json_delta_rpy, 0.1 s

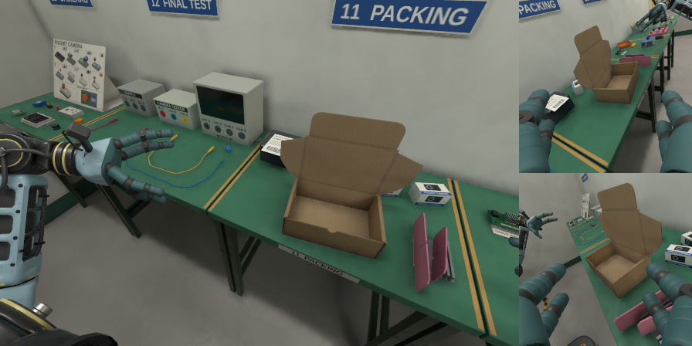R 407 -296 214, 42 88 -24, 82 -47 -33, 83, tips 19 -49 131, 19 50 132, -19 50 132, -19 -50 132. L 380 311 230, 45 -86 -22, -88 -38 -30, 112, tips 19 66 131, 19 -66 131, -19 -66 131, -19 66 131. Base. Camera 131 26 503, 71 24 -67, 32 -95 0

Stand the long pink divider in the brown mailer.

{"right": {"position": {"x": 15.1, "y": 2.8, "z": -5.4}, "rotation": {"roll": -1.6, "pitch": 1.2, "yaw": -1.6}, "grip": 0.57, "thumb": {"thumb_x": 0.0, "thumb_y": 3.8, "thumb_z": 0.1}, "index": {"index_x": 0.0, "index_y": -2.2, "index_z": 0.1}, "middle": {"middle_x": 0.0, "middle_y": -2.2, "middle_z": 0.1}, "ring": {"ring_x": 0.0, "ring_y": 2.2, "ring_z": 0.0}}}
